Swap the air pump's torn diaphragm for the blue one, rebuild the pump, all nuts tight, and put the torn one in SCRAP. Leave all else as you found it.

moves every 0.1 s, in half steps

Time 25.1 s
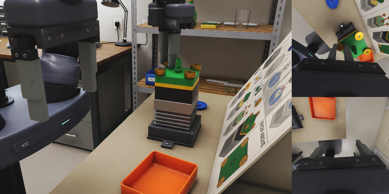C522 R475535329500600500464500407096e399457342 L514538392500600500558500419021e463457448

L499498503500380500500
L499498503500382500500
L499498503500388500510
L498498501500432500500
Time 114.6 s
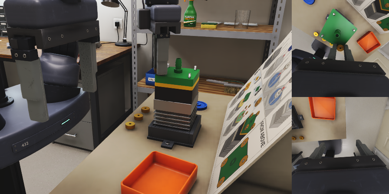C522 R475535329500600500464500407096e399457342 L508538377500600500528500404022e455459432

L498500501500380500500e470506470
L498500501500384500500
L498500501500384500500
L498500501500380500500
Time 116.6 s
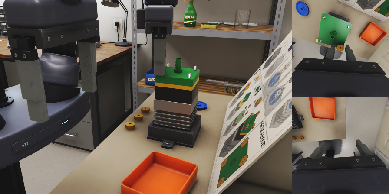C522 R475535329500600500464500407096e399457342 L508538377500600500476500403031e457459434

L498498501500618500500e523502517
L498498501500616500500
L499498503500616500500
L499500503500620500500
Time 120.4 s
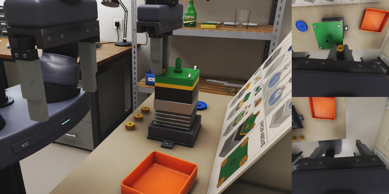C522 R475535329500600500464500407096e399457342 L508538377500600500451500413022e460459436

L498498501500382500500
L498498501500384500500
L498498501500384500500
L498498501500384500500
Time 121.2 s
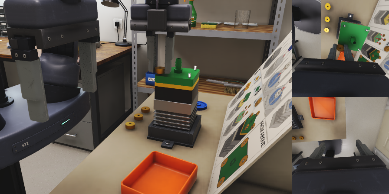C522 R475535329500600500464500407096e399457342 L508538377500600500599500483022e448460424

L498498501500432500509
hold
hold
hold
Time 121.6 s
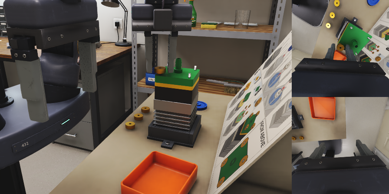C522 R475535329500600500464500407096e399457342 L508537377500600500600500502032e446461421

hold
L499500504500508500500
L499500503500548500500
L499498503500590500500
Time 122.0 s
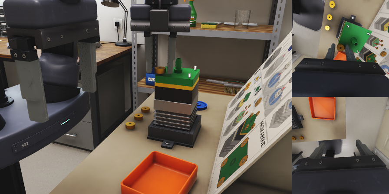C522 R475535329500600500464500407096e399457342 L508538377500600500597500478031e447461423

L499498503500608500500
L499498503499614498500
L499498503500612500500
L499498503500610500500
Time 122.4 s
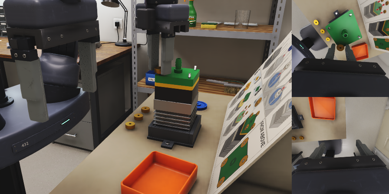C522 R475535329500600500464500407096e399457342 L508537377500600500548500412031e453459429

L499500503500614500500
L499498503500614500500e521500518
L499498503500614500500
L498498501500614500500
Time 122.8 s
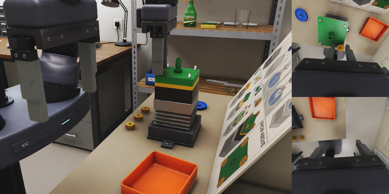C522 R475535329500600500464500407096e399457342 L508537377500600500464500407031e458459434

L498500501500612500500
L499500503500612500500
L499498503500612500500
L499498503500612500500
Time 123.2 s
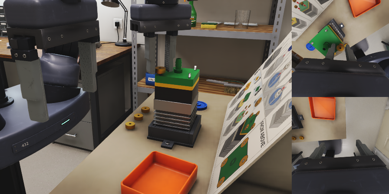C522 R475535329500600500464500407096e399457342 L508537377500600500406500466031e463459439

L498498501500614500500
L498498501500612500500
L498498501500612500500
L499500503500614500500e516504509
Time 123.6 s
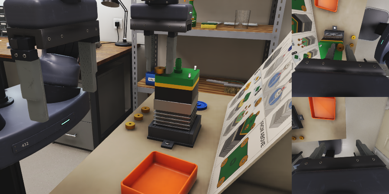C522 R475535329500600500464500407096e399457342 L508537377500600500413500549031e468460442

L499500503500612500500
L498498501500610500500
L498498501498612501500
L499500503498604501469
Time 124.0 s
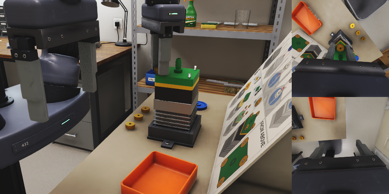C522 R475535329500600500464500407096e399457342 L508537377499600500480500598031e472462445

L499500503499564498500
L498498501499522498500
L498498501500504500500
hold
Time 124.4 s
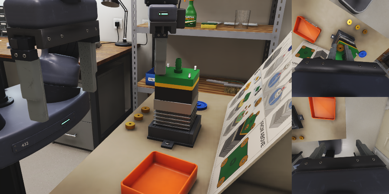C522 R475535329500600500464500407096e399457342 L508538377500600500499500600022e473462446

hold
L499498503500490500500
L499498503500450500500
L499498503500408500500
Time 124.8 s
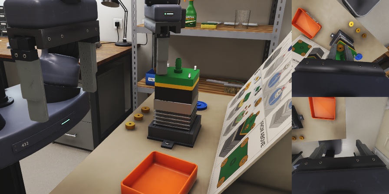C522 R475535329500600500464500407096e399457342 L508538377500600500473500596022e473462445

L499498503500388500500
L499498503500386500500
L499498503500386500500e476494481
L499498503500386500500
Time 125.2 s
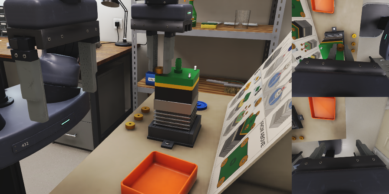C522 R475535329500600500464500407096e399457342 L508537377500600500409500541022e468460443

L499498503500382500500
L499498503500384500500
L499498503500386500500
L499498503501386502500
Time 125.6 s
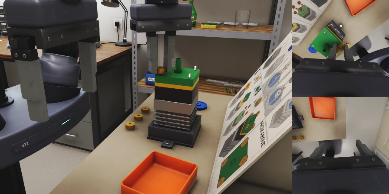C522 R475535329500600500464500407096e399457342 L508537377500600500411500455022e463459439

L499498503501386502500
L499498503500384500500e474498475
L498498501500384500500
L498498501500386500500
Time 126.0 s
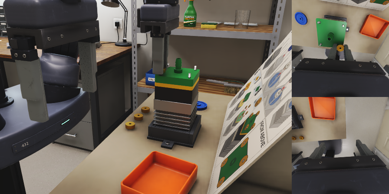C522 R475535329500600500464500407096e399457342 L508537377500600500478500402021e458459435

L498498501500384500500
L498498501500386500500
L498498501500386500500
L498498501500384500500
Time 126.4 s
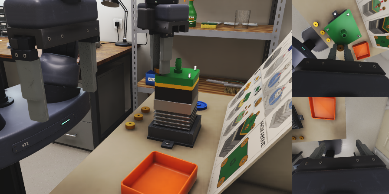C522 R475535329500600500464500407096e399457342 L508537377500600500561500420021e453459430

L498498501500382500500e469506469
L498498501500386500500
L499496503500408500500
L499494503500432500500
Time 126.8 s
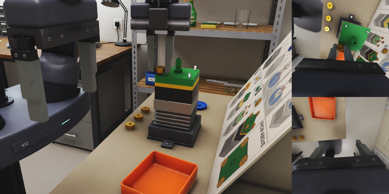C522 R475535329500600500464500407096e399457342 L508537377500600500598500479021e447460424

L499496503500462500500
L499498503
hold
hold
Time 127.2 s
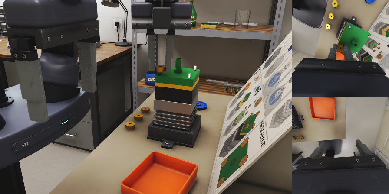C522 R475535329500600500464500407096e399457342 L508537377500600500600500496021e446461423

L499488503
L499476504
L506462521500512500500
L514456544500528500500
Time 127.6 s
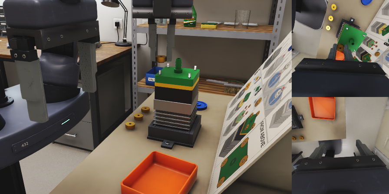C522 R475535329500600500464500407096e399457342 L509532379500600500600500492021e447460425

L528468577500558500500
L537490608500590500500
L540516615500604500500
L538538605500604500500
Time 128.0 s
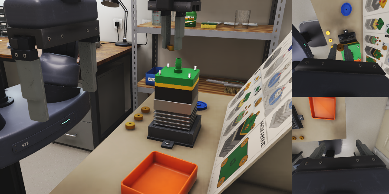C522 R475535329500600500464500407096e399457342 L517531402500600500571500430021e452455442

L531570585500606500500
L520598561499606498500
L512614538501606497500e541514502
L507618525501602497500e546520487
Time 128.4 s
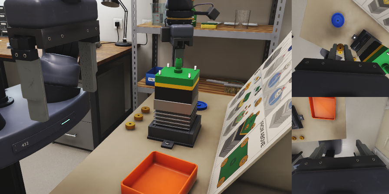C522 R475535329500600500464500407096e399457342 L522550413500600500509500400021e461456449

L503608514500584500500e549524482
L500592506500560500500
L499568503500530500500
L498546501
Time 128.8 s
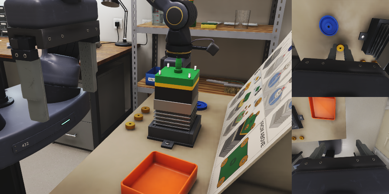C522 R475535329500600500464500407096e399457342 L522572415500600501463500407021e470461445

L498528501
L498516501499500498513
hold
L498500501
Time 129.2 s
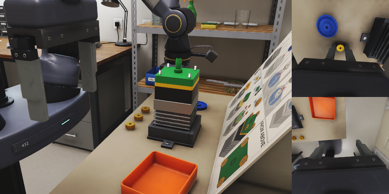C522 R475535329500600500464500407096e399457342 L522575415500600500463500407034e472462443

hold
hold
hold
R518492527 L499488503
R541486555 L499476503
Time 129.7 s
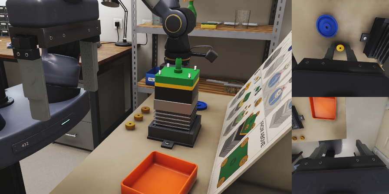C522 R476534331500600500464500407096e401457342 L522574415500600500463500407034e472462444

R563482579 L501462502
R571478591 L501448504
R575476596 L508436527
R575476594 L519426553
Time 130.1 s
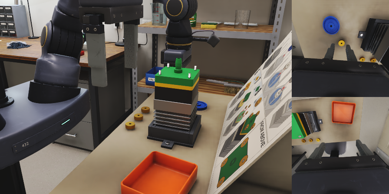C522 R492530349500600500464500407096e414459347 L523564418500600500463500407034e468459449

R575478596 L529418573
R575478596 L532418586
R578478597 L534416592
R574486592 L534420588
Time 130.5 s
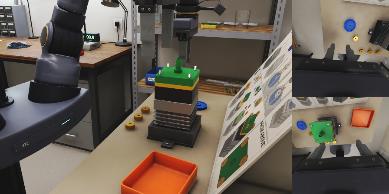C522 R509525371500600500464500407096e432465357 L530545435500600500463500407034e463456463

R555508569 L528434571
R534528541 L519452553
R515532518 L508472529
R501526504
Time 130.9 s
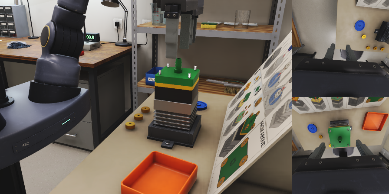C522 R518529382500600500464500407096e441471365 L535535448500600500463500407034e462456468

R497514497
R497502497
hold
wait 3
R497498497 L497498497
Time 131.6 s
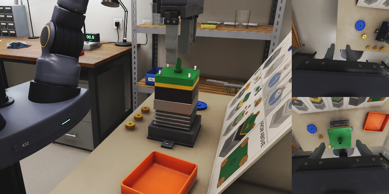C522 R518531382500600500464500407096e441471364 L535535448500600500463500407034e462456468

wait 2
L497498499
hold
R497502499
R498516501
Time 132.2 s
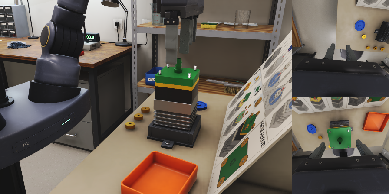C522 R518531381500600500464500407096e441471364 L535535447500600500463500407034e462456468

R500532500
R499548498
R497556499
R496554499
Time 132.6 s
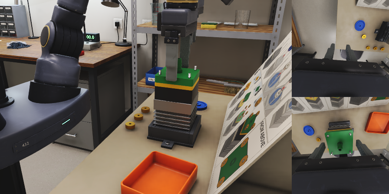C522 R518541381500600500464500407096e442472363 L535535447500600500463500407034e462456468

R496546501
R498532501
R497520499500500500460
R497510499500500500460
